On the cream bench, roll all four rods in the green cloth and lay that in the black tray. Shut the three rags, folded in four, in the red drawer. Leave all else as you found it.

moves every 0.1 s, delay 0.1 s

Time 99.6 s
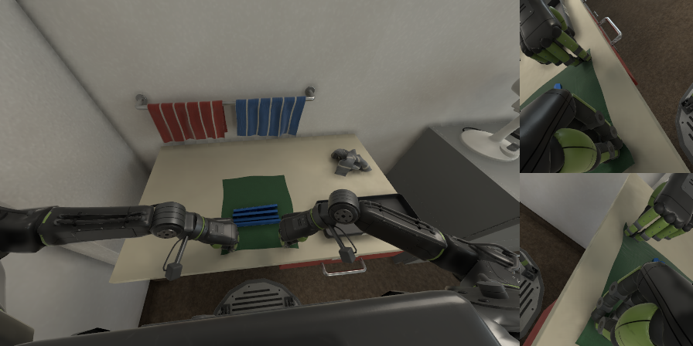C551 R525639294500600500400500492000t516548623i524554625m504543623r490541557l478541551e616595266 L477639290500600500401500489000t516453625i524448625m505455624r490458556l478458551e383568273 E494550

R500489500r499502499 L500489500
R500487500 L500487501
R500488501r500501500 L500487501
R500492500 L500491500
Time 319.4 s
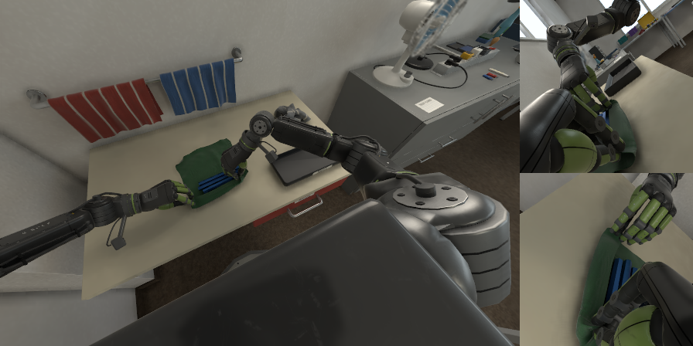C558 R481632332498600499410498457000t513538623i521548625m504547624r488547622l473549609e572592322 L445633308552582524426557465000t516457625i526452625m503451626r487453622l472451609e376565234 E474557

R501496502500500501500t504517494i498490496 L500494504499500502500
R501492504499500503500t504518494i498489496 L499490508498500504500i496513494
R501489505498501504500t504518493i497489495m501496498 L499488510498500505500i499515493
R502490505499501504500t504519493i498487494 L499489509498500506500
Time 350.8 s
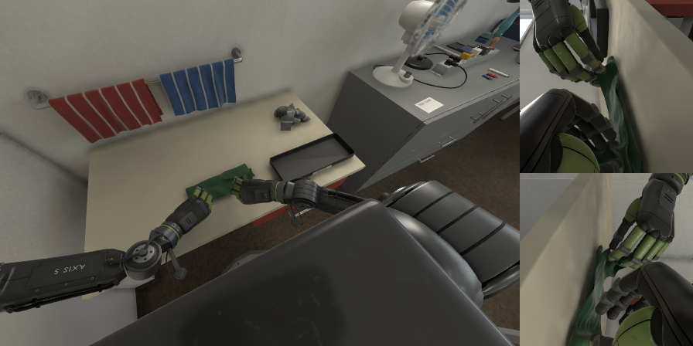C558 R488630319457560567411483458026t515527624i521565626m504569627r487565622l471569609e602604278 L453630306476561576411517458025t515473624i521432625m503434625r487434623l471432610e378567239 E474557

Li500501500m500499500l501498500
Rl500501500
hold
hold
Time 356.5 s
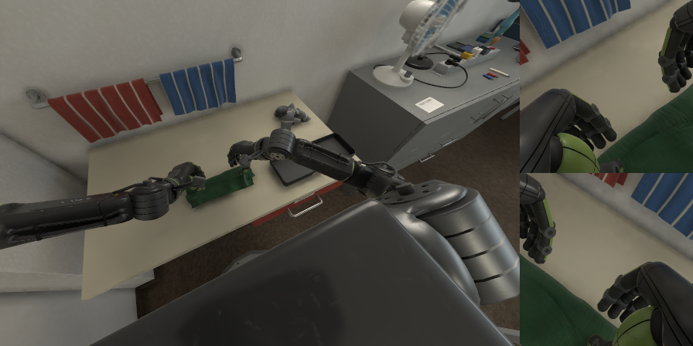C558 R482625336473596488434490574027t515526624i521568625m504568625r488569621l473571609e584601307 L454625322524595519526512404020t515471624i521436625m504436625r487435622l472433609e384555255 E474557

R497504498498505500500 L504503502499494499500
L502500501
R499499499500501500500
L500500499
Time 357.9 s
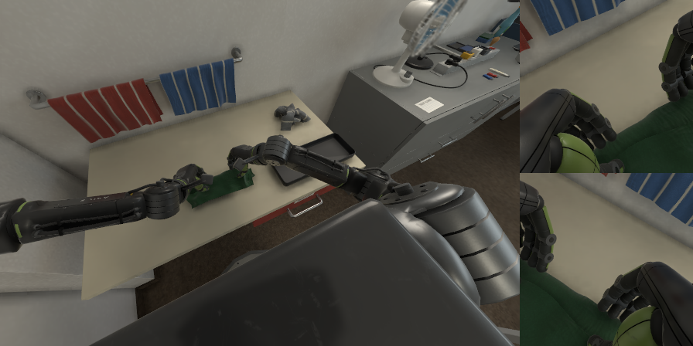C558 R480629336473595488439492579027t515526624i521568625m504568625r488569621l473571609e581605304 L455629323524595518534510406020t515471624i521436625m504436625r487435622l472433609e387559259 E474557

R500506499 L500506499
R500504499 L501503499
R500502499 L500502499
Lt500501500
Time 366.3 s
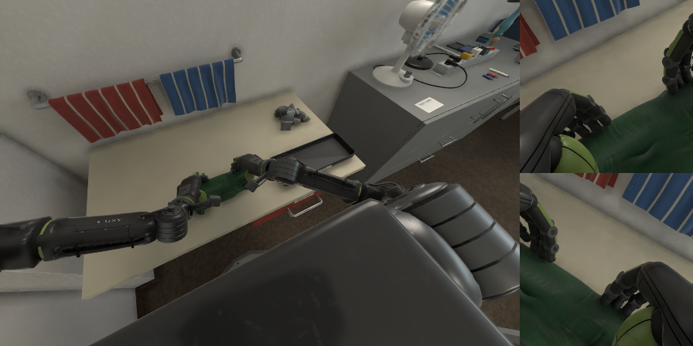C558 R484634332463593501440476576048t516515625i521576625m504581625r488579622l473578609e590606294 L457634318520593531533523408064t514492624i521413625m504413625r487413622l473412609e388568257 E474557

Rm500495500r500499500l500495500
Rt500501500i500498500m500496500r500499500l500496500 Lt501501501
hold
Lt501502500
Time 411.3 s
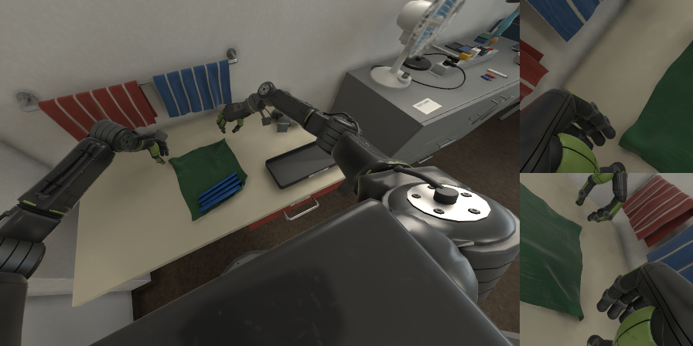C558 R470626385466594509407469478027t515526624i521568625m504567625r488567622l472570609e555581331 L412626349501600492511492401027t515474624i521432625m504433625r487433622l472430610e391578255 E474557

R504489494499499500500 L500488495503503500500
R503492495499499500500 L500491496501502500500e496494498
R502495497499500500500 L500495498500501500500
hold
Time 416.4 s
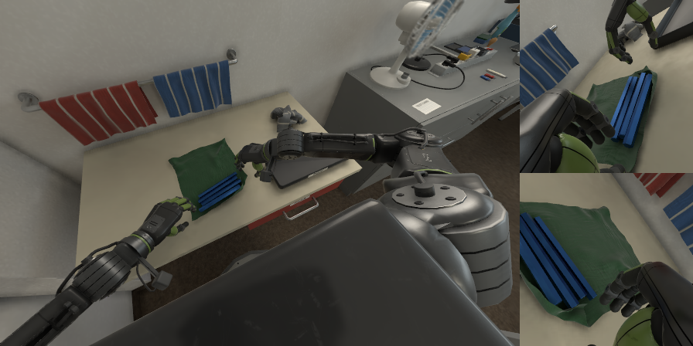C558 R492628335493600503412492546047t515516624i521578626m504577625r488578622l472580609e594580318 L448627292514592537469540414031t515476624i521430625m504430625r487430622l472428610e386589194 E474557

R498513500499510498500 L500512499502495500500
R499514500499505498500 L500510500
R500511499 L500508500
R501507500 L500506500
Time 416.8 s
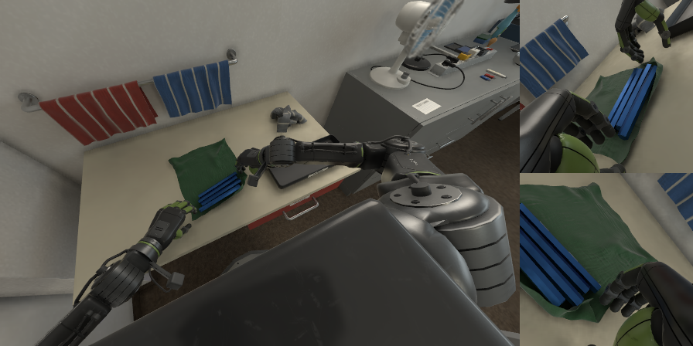C558 R491634335497600502420497559047t515516624i521578626m504577625r488578622l472580609e589586317 L448632292511590541477543413031t515476624i521430625m504430625r487430622l472428610e391595190 E474557

R500503500500500500500
hold
hold
R501499499
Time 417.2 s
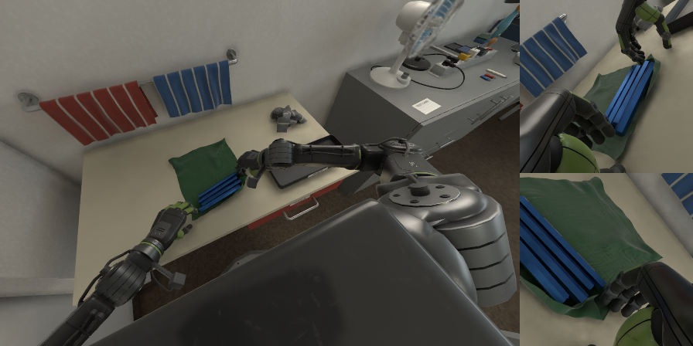C558 R492636335498600502420497560047t515516624i521578626m504577625r488578622l472580609e589587317 L448634292511590541477543413031t515476624i521430625m504430625r487430622l472428610e392595190 E474557

hold
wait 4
Rt500512500i500488500m500488500r500488500l500488500
R499499499 L500500500
Rt500512500i500488500m500488500r500488500l500488500
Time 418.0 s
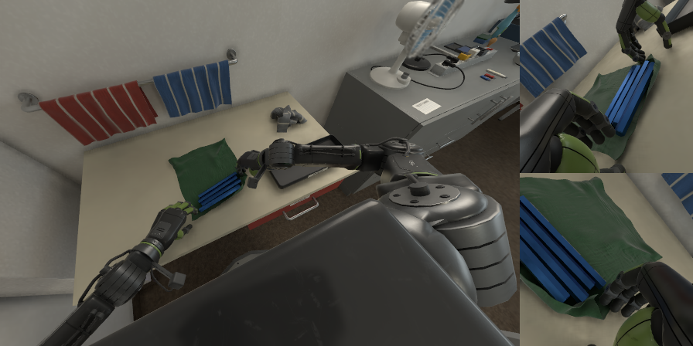C558 R492636335498600502420497559043t515518624i521576626m504576626r488576622l472578609e589586317 L448634292511591541477543413031t515476624i521430625m504430625r487430622l472428610e392595190 E474557

R499499498t500503499i500498499m500499499r500493500l500494500 L500499500
Rt501509498i500495499m500498499r500494500l500494500
R500500498t500501500i500498500r500494500l500494500
Rt500508498i500494499m500496499
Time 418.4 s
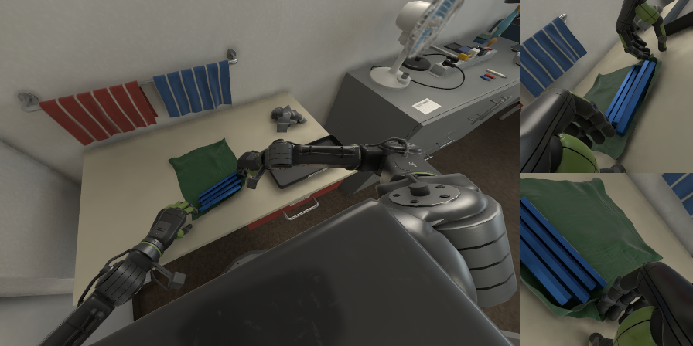C558 R491636334498600502420497560022t515529624i521565625m504566625r488563622l472566609e589587317 L448634293511591541477543413031t515476624i521430625m504430625r487430622l472428610e392595190 E474557

R500499498t501512496i499491498m500494499
R499499498t500500501i500499500m500501501
Rt500502500i500498500m500500501
Rt499491503i500506501m500503501r500505500l500505500
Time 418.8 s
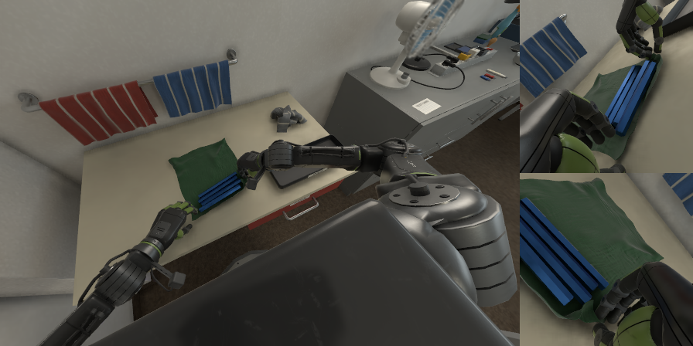C558 R491636334498600502420497560005t516539621i521557624m504561624r488559622l472561609e589587317 L448634293511591541477543413031t515476624i521430625m504430625r487430622l472428610e392595190 E474557

R500499499i500505501
R500499498
hold
hold
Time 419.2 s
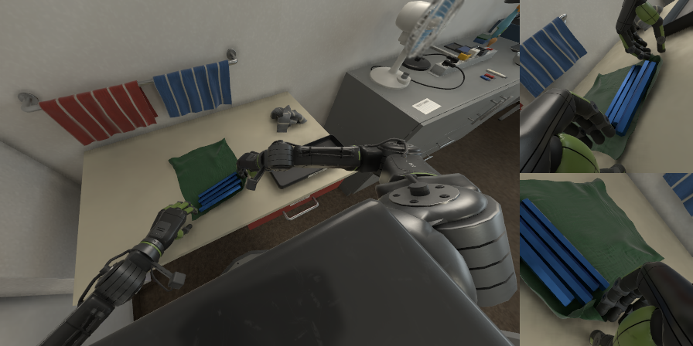C558 R491636333498600502420497560018t515531624i521563625m504564625r488564622l472566609e589587317 L448634293511591541477543413031t515476624i521430625m504430625r487430622l472428610e392595190 E474557

hold
Rt500505500i500495500m500495500r500494500l500495500
hold
Ri500494500m500495500r500494499l500494500
Rt500504500i500494500m500495500r500494499l500494500
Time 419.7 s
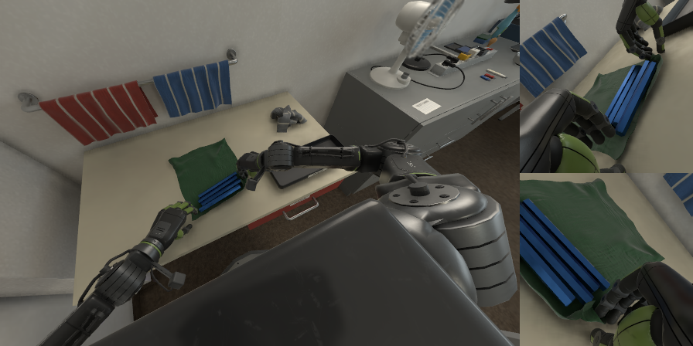C558 R491636333498600502420497559011t515534624i521560626m504560625r488559622l472562609e589587317 L448634293511591541477543413031t515476624i521430625m504430625r487430622l472428610e392595190 E474557

Rt500504500i500494500m500495500r500494500l500494500
Ri500494500m500495500l500494500
Rt500504500i500494499m500495500r500495500l500494500
Rt500504500i500494499m500495500r500494500l500494500
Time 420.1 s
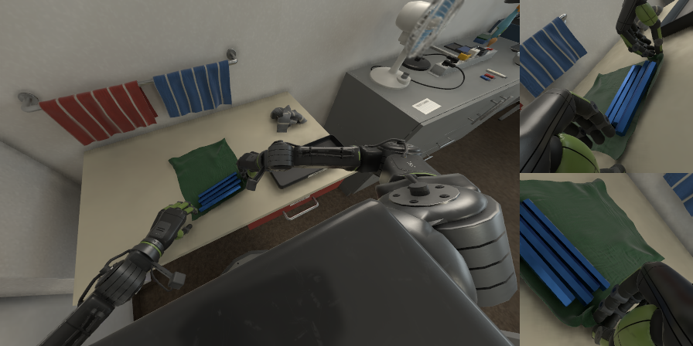C558 R491636333498600502420497559001t515538624i521553626m504554625r488553622l472555609e589587317 L448634293511591541477543413031t515476624i521430625m504430625r487430622l472428610e392595190 E474557

Rt500504500i500494499m500495500l500495500
Rt500506500m500494500
Rt500507500
hold
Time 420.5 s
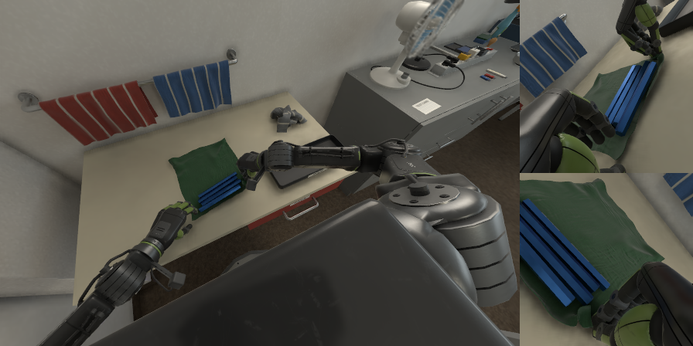C558 R491636333498600502420497560000t514540625i521548625m504548626r488548622l472549610e589587317 L448634293511591541477543413031t515476624i521430625m504430625r487430622l472428610e392595190 E474557

Rt502508498i499496499m501497499
Rt503518494i499492497m501495497
Rt503525490i498488495m501493496
Rt503526489i498486494
R500499499
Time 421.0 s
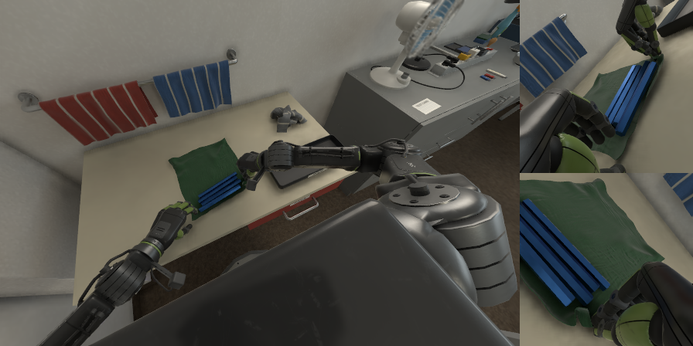C558 R491636333498600502420497559000t514543625i521549625m504548626r488547622l472549609e589587317 L448634293511591541477543413031t515476624i521430625m504430625r487430622l472428610e392595190 E474557

hold
Ri496488495
R500499499
R500498499i495491496
R500498499
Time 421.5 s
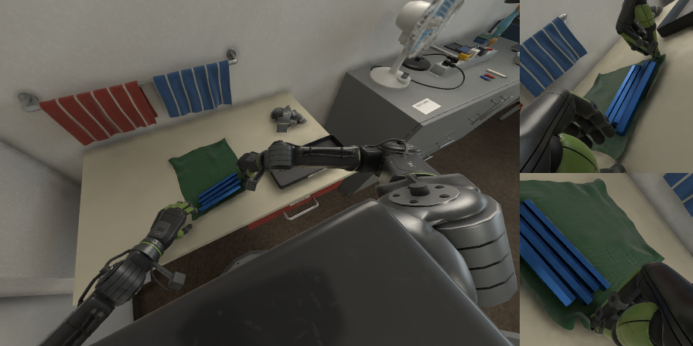C558 R491636333498600502420497559000t514546624i524545624m504548626r488547622l472549609e589587317 L448634293511591541477543413031t515476624i521430625m504430625r487430622l472428610e392595190 E474557

Rt504522491i496490496
Ri500489495
hold
hold
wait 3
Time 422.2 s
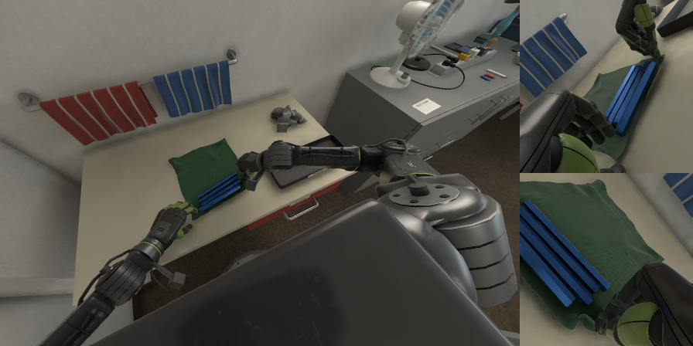C558 R491636333498600502420497559000t509546624i518547624m503551628r488547622l472549609e589587317 L448634293511591541477543413031t515476624i521430625m504430625r487430622l472428610e392595190 E474557

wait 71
R503499497500503500500t507520492m501490494l500501500
R505499495500505500500t506507497i502498499m501501499r499507500l499505500
R505499495500506500500t506489500i503512501m501505497r500513501l499514501
R504499496500506500500t506482500i501519501m501513498r500515500l500517500
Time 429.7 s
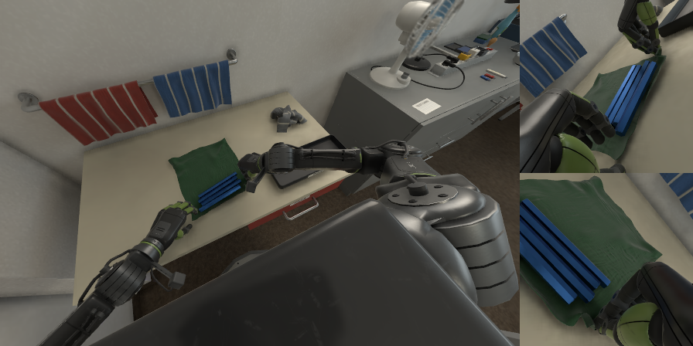C558 R492636332498600502423497563000t510546624i519547624m502553627r487550622l472552609e589588316 L448634293511591541477543413031t515476624i521430625m504430625r487430622l472428610e392595190 E474557

R503499496500505500500t505483501i501516502m500510500
R502500496500505500500t502487501i501512501m501510500r500508499l501506499
R501500497500505500500m501505500r500506500l501504500
R501499497500506500500r500504500
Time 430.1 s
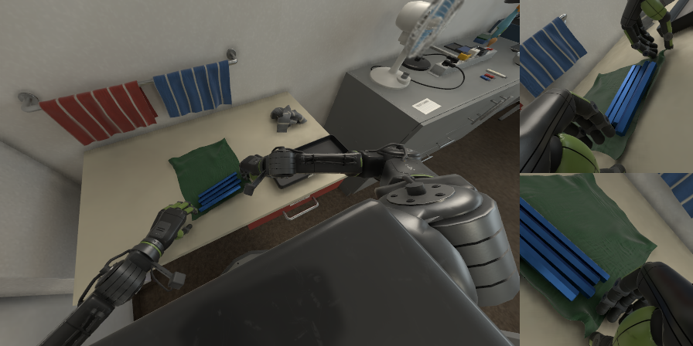C558 R493636330498600502428497570021t515528624i521565626m504565626r487564622l472567609e589589315 L448634293511591541477543413031t515476624i521430625m504430625r487430622l472428610e392595190 E474557

R500499497500506500500t500499500l500502500
R499499498500505500500
hold
hold
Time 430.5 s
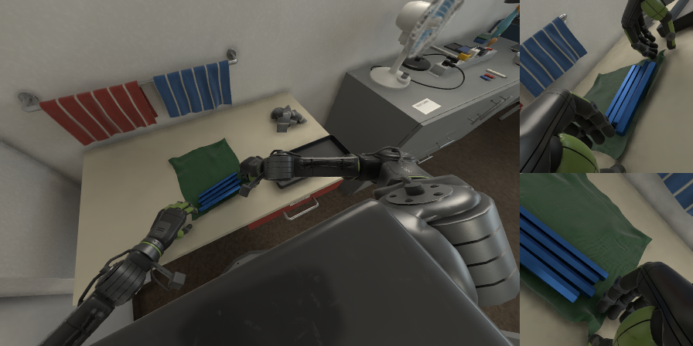C558 R493635329498600502434497575025t515527624i521567626m504567625r487567622l473569609e588592314 L448634293511591541477543413031t515476624i521430625m504430625r487430622l472428610e392595190 E474557

hold
hold
R499500499500502500500
R497500498500504500500
R497500497500505500500
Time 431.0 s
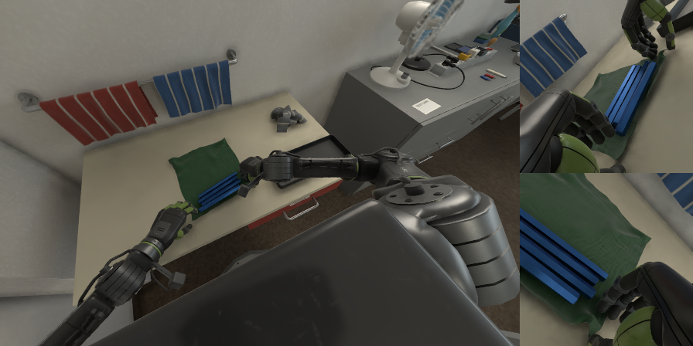C558 R493636329498600502435497576025t515527624i521567626m504567625r487567622l472569609e587592314 L448634293511591541477543413031t515476624i521430625m504430625r487430622l472428610e392595190 E474557

R497499498500505500500
R497499498500505500500
R497500498500504500500
R498500499
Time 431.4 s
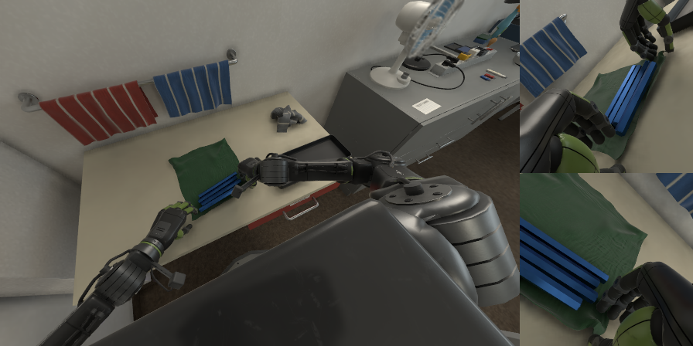C558 R491636328498600502441497581025t515527624i521567626m504567625r487567622l472569609e584595313 L448634293511591541477543413031t515476624i521430625m504430625r487430622l472428610e392595190 E474557

hold
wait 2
R501500499
R501501499
R501502499
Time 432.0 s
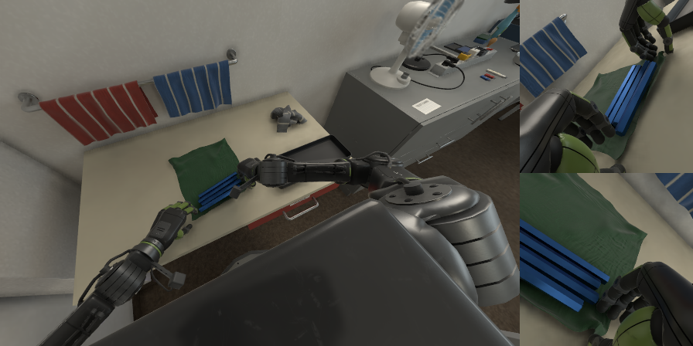C558 R491636328498600502442497581025t515527624i521567626m504567625r487567622l472569609e583596313 L448634293511590541477543413031t515476624i521430625m504430625r487430622l472428610e392595190 E474557

R501502499
hold
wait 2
Rt500505500i500494500m500495500r500494500l500495500
R501501499
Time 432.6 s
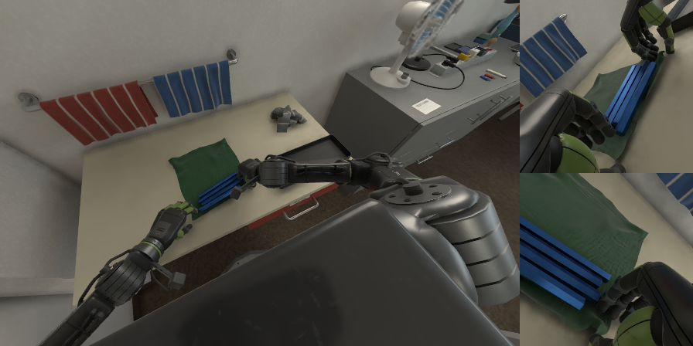C558 R491636328498600502442497581024t515528624i521567626m504567625r487567622l472569609e583596313 L448634293511590541477543413031t515476624i521430625m504430625r487430622l472428610e392595190 E474557

Ri500493500m500495500l500495500
Rt500505500i500493500m500495500r500494500l500494500
Rt500505500i500493500m500495500r500494500l500494500
Rt500505500i500493500m500495500r500494500l500494500
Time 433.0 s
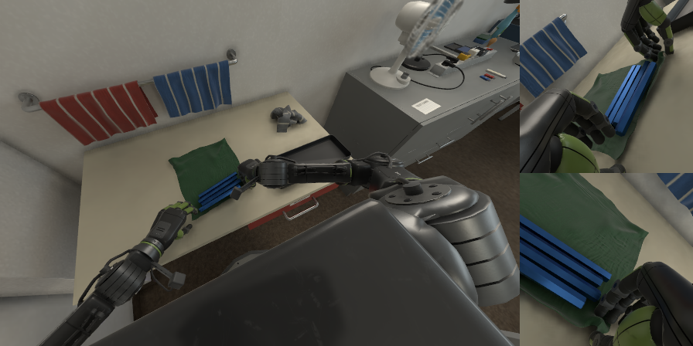C558 R491636327498600502442497581014t515531625i521559626m504561626r487561622l472563609e583596313 L448634293511590541477543413031t515476624i521430625m504430625r487430622l472428610e392595190 E474557

Rt500507499i500493499m500494499r500494500l500494500
Rt500507500i500493499m500494500r500494500l500494500
Rt500507499i500493498m500495500r500494500l500494500
Rt500507499m500495500r500494499l500494500
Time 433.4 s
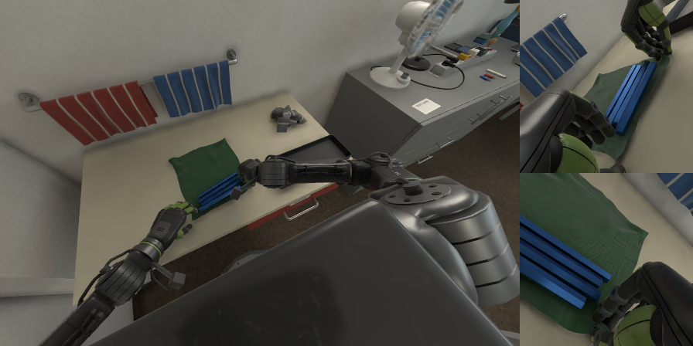C558 R491636327498600502442497581003t515535625i522552626m504554625r487553622l472555610e583596313 L448634293511590541477543413031t515476624i521430625m504430625r487430622l472428610e392595190 E474557

Rt500509499m500494499
Rt501508498i499497499m500498499
Rt501517495i498493498m500496498
Rt502525490i498488495m501494496
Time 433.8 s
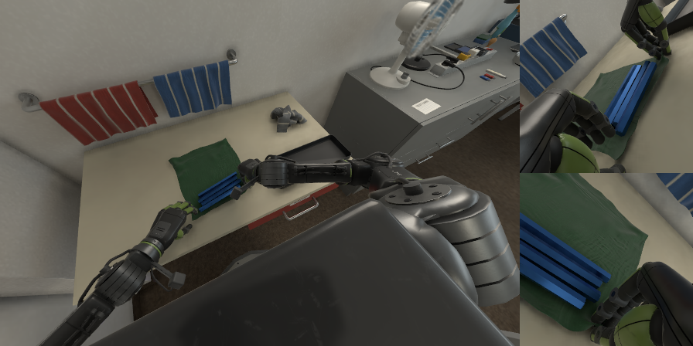C558 R491636328498600502442497581000t515536626i522550625m504551626r487547621l472550610e583596313 L448634293511590541477543413031t515476624i521430625m504430625r487430622l472428610e392595190 E474557

Rt503526489i498485494m501493496
hold
Rm500492496
hold
Rm500493497
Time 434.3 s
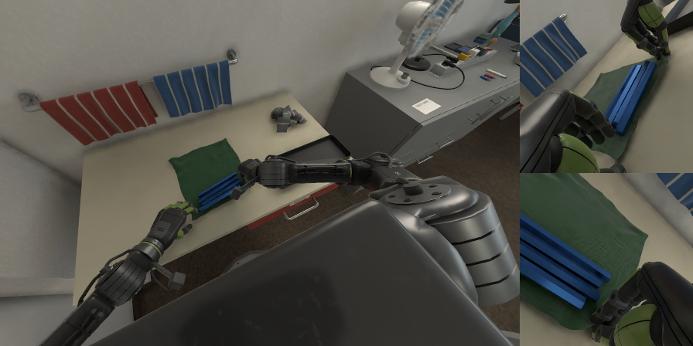C558 R491636328498600502442497581000t515538625i523549625m504550625r487547621l472549610e583596313 L448634293511590541477543413031t515476624i521430625m504430625r487430622l472428610e392595190 E474557

hold
hold
R501501500
hold
Rt502526490
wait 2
R502500499
R503499499500499500500
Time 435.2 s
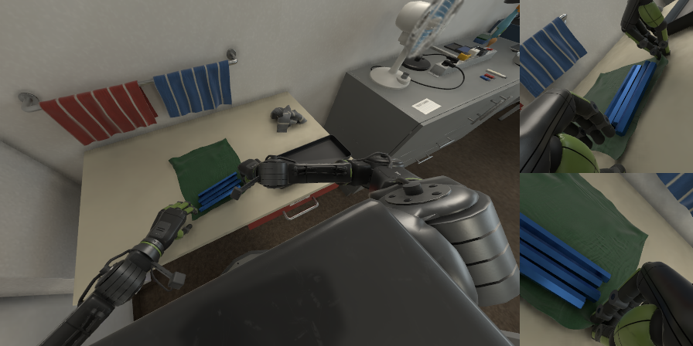C558 R491636327498600502442497581000t515538625i523549625m504550626r487547621l472549610e583596313 L448634293511590541477543413031t515476624i521430625m504430625r487430622l472428610e392595190 E474557

R503497498501498500500
R504495497501497500500
R505494496501497501500e508492502
R505493497501497501500m501493496
